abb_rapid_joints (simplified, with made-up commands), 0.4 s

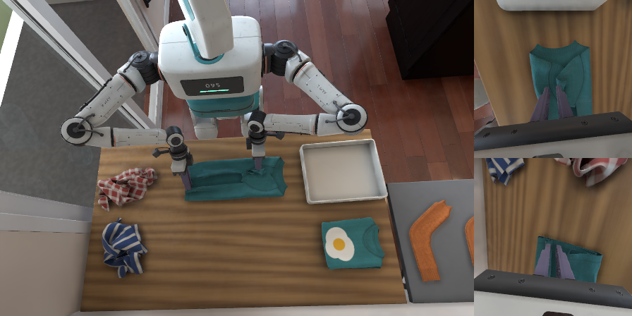R joints 100 40 -127 138 -142 73 22, 406 -160 828, 53 1 -85, -85 0 -53, 14. L joints 96 39 -117 143 -125 79 20, 329 143 834, 33 0 -94, 94 0 33, 17. Torso joints 332. Base. Camera 635 118 1899, -30 -6 -95, 3 100 -7
T_ROB_R: MoveAbsJ [99.6,39.8,-127.5,137.7,-142.4,72.7,22.4], v10, fine, tool0;
T_ROB_R: g_MoveTo 14.4;
T_ROB_L: MoveAbsJ [95.6,39.3,-116.6,143.2,-125.2,78.7,20.1], v10, fine, tool0;
T_ROB_L: g_MoveTo 17.5;
Set_torso [331.7];
Set_base [0.0,0.0,0.0];

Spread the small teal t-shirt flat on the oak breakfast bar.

T_ROB_R: MoveAbsJ [107.1,40.3,-122.9,129.1,-113.7,65.0,4.1], v100, fine, tool0;
T_ROB_L: MoveAbsJ [100.5,40.8,-113.0,136.0,-107.8,74.5,7.7], v80, fine, tool0;
T_ROB_L: g_MoveTo 19.1;
Set_torso [330.2];
